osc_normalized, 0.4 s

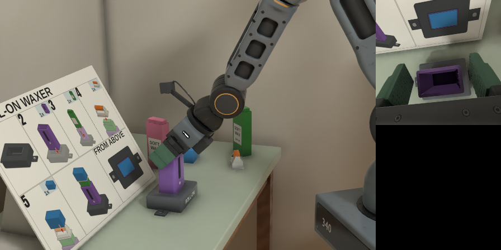R 414 -321 113, 59 -41 -70, -57 -82 1, 82. Base. Camera 667 886 569, -23 -92 -31, -97 25 -3

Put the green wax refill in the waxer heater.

[-0.091, -0.004, 0.228, 0.006, 0.014, -0.041, -0.74, 0.000, 0.000, 0.000]
